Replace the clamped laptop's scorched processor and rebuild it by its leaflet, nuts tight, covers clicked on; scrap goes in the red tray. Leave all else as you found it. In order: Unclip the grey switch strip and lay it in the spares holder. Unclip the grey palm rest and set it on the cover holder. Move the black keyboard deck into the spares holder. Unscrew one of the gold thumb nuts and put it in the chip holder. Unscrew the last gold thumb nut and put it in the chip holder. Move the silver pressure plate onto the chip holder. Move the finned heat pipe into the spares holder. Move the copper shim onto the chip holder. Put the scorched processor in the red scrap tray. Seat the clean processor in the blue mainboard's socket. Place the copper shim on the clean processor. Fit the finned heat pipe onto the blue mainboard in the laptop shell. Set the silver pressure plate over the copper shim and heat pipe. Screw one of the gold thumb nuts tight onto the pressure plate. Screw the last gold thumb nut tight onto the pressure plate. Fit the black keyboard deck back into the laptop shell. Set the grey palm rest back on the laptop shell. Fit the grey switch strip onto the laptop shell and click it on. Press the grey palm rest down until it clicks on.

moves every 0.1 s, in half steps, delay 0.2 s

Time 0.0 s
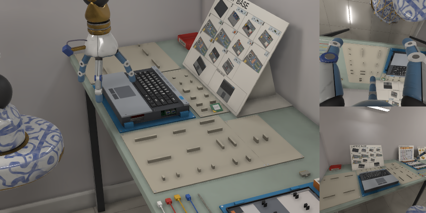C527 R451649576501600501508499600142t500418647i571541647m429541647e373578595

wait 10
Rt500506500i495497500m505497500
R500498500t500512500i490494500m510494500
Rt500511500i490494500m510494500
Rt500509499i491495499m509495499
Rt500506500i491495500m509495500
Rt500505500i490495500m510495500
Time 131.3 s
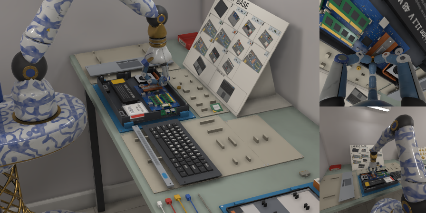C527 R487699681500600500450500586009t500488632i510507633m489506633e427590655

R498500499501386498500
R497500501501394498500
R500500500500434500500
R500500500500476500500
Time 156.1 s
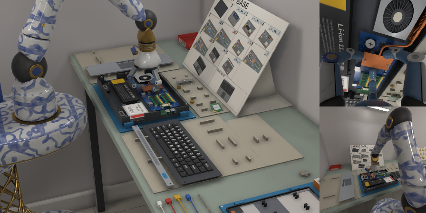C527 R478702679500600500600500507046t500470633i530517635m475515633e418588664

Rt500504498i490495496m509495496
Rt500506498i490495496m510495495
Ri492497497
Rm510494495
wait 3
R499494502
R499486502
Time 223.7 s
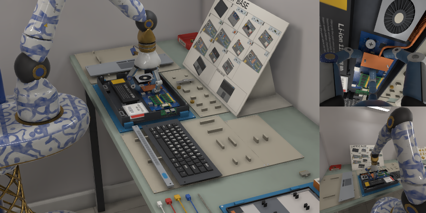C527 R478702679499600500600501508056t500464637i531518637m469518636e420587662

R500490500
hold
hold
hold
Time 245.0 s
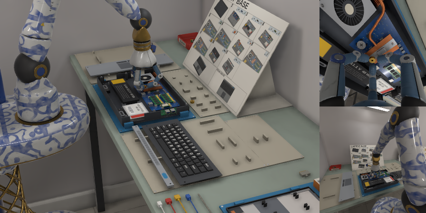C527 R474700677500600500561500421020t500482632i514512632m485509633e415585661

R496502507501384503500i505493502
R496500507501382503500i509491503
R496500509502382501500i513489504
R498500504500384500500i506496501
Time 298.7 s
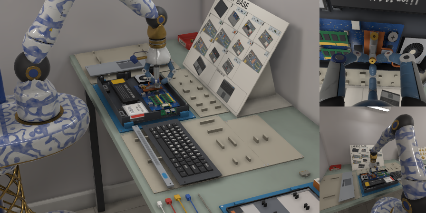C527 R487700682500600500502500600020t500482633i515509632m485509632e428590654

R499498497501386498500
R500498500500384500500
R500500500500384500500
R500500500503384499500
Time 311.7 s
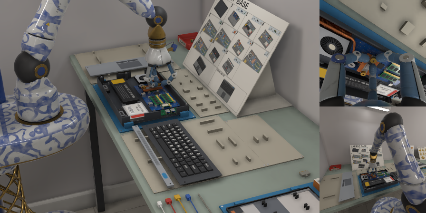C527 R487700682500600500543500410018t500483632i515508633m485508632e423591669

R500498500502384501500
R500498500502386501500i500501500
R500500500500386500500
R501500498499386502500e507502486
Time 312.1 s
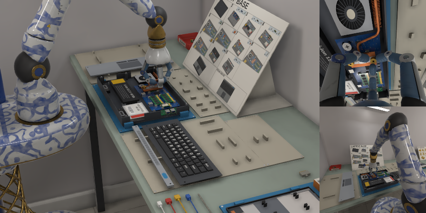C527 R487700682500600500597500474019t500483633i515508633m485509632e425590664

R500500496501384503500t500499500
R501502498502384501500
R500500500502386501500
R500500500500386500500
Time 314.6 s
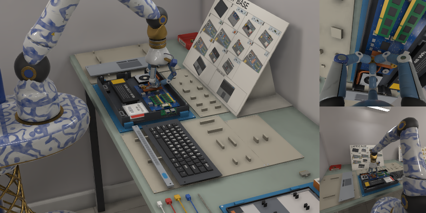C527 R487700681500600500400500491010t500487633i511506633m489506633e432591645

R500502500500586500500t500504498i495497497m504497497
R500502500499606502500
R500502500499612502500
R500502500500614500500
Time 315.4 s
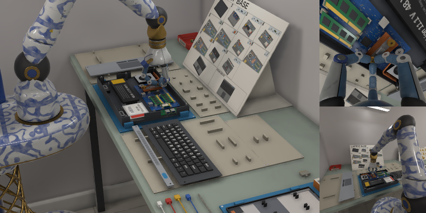C527 R487700682501600500460500592009t500487632i510506632m489506632e429590652

R498502499498614499500
R498504499498614499500
R498504499500614500500
R498504499500614500500
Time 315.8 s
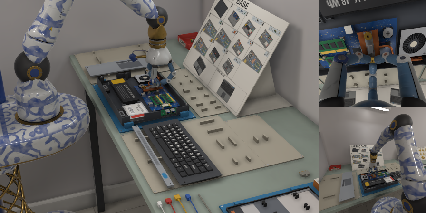C527 R487700682500600500543500590009t500487632i510506632m489507632e428590657

R497504501499614502500
R497504501499614502500
R497504501498614499500
R497504501498614499500
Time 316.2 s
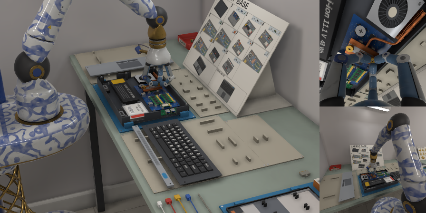C527 R487700682500600500596500527009t500487632i510506632m489507632e426590661

R497504501500616500500
R497504501500616500500i496496497m503495498
R497504501498614499500
R497504501498614499500
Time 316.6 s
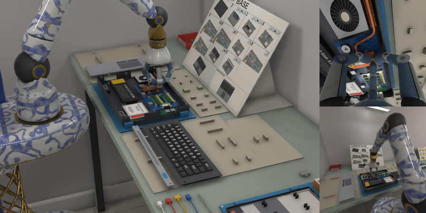C527 R487700682500600500583500445009t500487632i511506632m489507632e424590666

R497504501498614499500
R499504502498614499500
R499504502498614499500
R499504502500614500500
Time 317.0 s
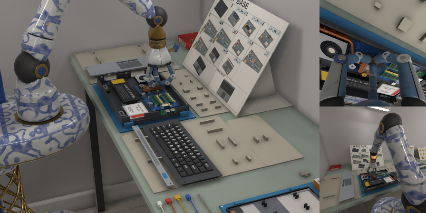C527 R487700682500600500513500401009t500487632i511506632m490507632e422591671

R499504502500614500500
R500504500498592499500
R500504500498548499500
hold
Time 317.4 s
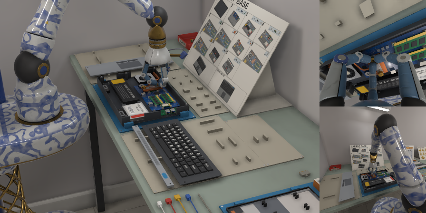C527 R487700682500600501434500425009t500487632i512505632m490506632e420593677

R500504500500502500500i493498496m501497499
hold
hold
R500502500t500502499i496499498m501498500
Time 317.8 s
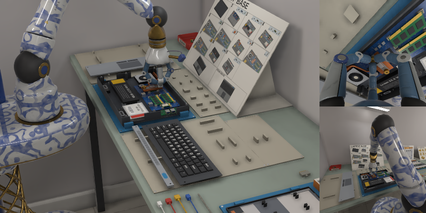C527 R487700682500600500419500441009t500487632i513505632m490506632e420594679

R500500500500496500500t500501500i499500500m501500500
R500500500500482500500t500499500i501500500m499500500
R500500500500464500500t500498500i502501500m498501500
R500500500500430500500t500497500i502501500
R500500500501398503500t500497500i503502500m497502500
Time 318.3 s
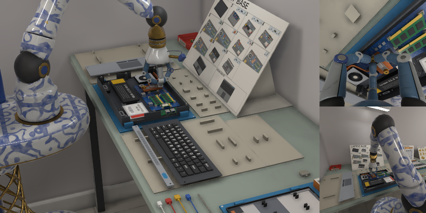C527 R487700682500600500422500437010t500487632i513505633m490506632e420594679

R498500499501384503500
R500500500502382501500m498501500
R500500500502382501500m498501500
R500500500502382501500
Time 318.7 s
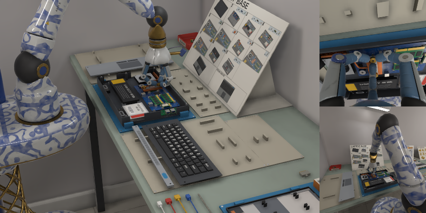C527 R487700682500600500479500402016t500483632i516507633m487507632e422592673

R500498500502382501500
R500498500502390501500
R500500500500430500500t500499501i500501500m500501501
R501500498500474500500
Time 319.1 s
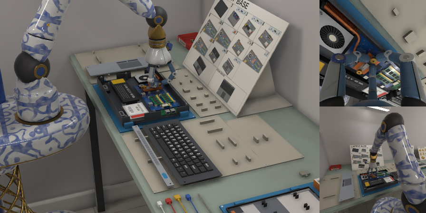C527 R487700682500600500562500422018t500483632i516507633m485508632e424590667

Ri499501500m499500501
R500500500
Rt500503500i497499500m502498500
R500502500t500505500i495498500m504498500
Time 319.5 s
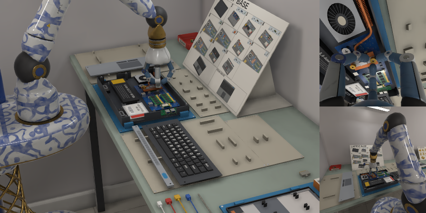C527 R487700682500600500584500445019t500482633i516508633m485509633e424590665

R500502500500502500500t500505500m505498500
R500502500500504500500t500505500i495497500m505498500
R500502500500510500500t500505500i500500499m500500499
R500502500500524500500t500501498i497498497m503498497
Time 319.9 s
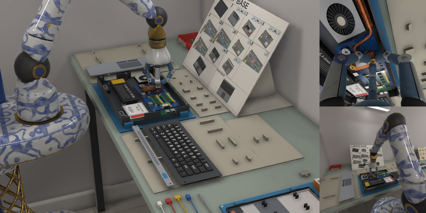C527 R487700682500600500583500444012t500487633i512507633m487507633e424590666

R500502500500542500500t500504496i491495494m508495494
R500500500500574500500t500508493i487493491m513493491
R500500500498600499500t500509494i486493490m513493491e488506528
R500500500498612499500m512492491
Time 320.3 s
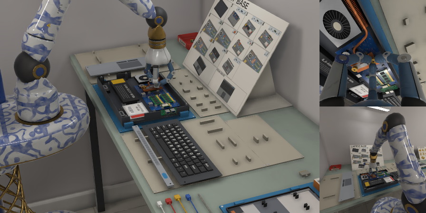C527 R487700682500600500572500430009t500488632i512506632m489507632e424590667

R500502500498614499500
R500502500498616499500i484495489m511491491
R500502500499616497500i483496489
R498502499499614497500
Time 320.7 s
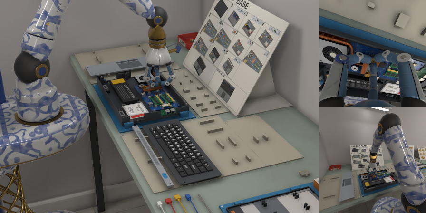C527 R487700682500600500501500400009t500489632i513504633m491508632e422592672

R498502499500608500500i481499488m509488490
R498502499500568500500m507486491
R498502499500526500500
Ri481501488m507485490
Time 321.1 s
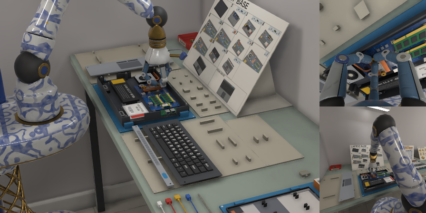C527 R487700682500600500427500432010t500489632i514502633m492511632e420594678

hold
Rt500507495i486498491m508491493
Rt500502499i495500498m502496498
Rt500499500i501500500m500501500
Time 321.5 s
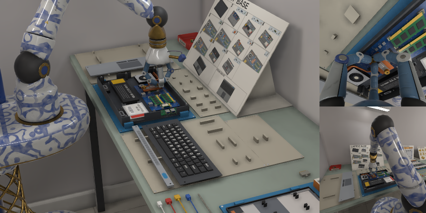C527 R487700682500600500419500441010t500488632i514503633m492510632e420594679

Rt500499500i502500500m499501500
Rt500498500i502501500m498502500
Rt500497500i502502500m497502500
Rt500493500i505504500m493503501
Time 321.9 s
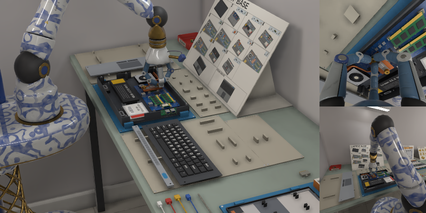C527 R487700682500600500419500441011t500488632i515502633m492510632e420594679

Rt500488500i508508500m485505501
Rt500485501i510510500m478509502
Rt500485504i513511505m481508505
Rt500486509i513510511m485507511
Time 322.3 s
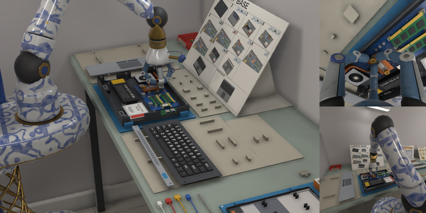C527 R487700682500600500419500441019t500482632i518505633m489511631e420594679

Rt500480514i515510512m487507512
Rt500472512i515510508m484509511
Rt500464508i515509504m473516509
Rt500455503i515509501m462524505
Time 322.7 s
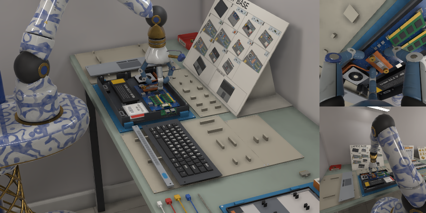C527 R487699682500600501419500441052t500470636i534519641m471517637e419594679

Rt500446499i515509500m454530501
Rt500440494i511507500m450533496
Rt500437490m484511496
Rt500437489m506496502
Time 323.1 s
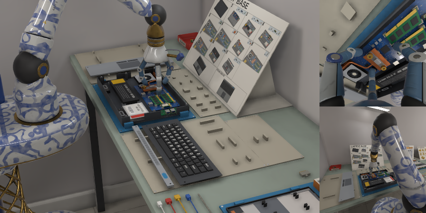C527 R485698681499600501419500441092t500464644i555531647m446530648e419593678

Rt500436487m513492504
Rt500436486
Rm505497501
hold
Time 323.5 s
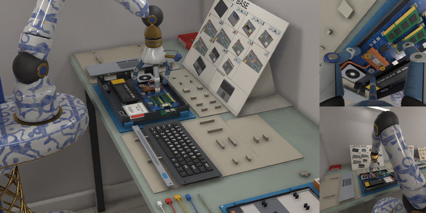C527 R484698680500600501419501441109t500459646i561535647m434538646e418592677

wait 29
R524512514
R524494514
R525474513497496501500t500436486
R531456500498484499500t500436484
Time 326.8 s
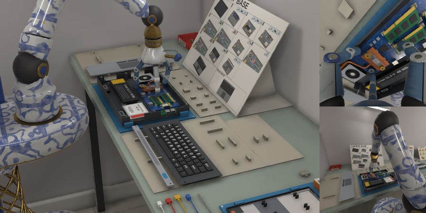C527 R484698680501600501419501441106t500459646i561535647m439536647e418592677

R538444483500472496500t500437483
R521474454499460502500t500497499
R510488440500452500500t500526512
R512498437500450500500t500528512
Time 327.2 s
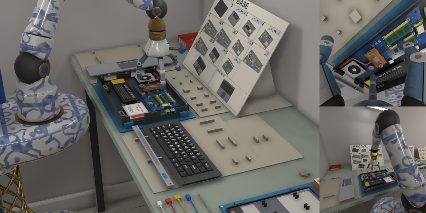C527 R488691679500600500426500432142t500398634i561535647m439536647e417591675

R514500437500450500500t500517505
R512500437500450500500
R512500437500448500500t500503500
R511500438500448500500
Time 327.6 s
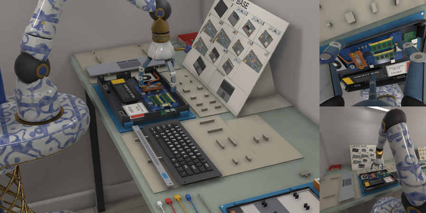C527 R491690666500600500455500410128t500426646i561536647m439536647e420589667

R513500439499448502500
R514500437499448502500
R514500437500450500500
R511500438502450501500
